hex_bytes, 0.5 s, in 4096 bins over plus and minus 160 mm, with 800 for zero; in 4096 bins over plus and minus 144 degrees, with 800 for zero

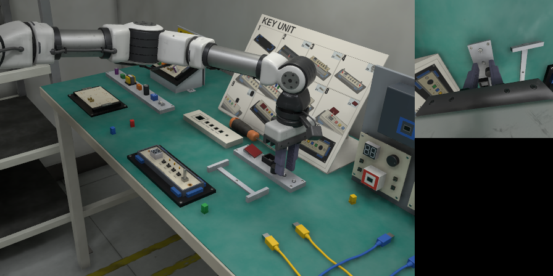R 187 567 876, 0 100 0, -80 0 -59, 24. Base. Camera 602, 1 49 87, 100 -2 0

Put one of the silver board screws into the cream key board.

80E7FF8698077FF800FFF800800800
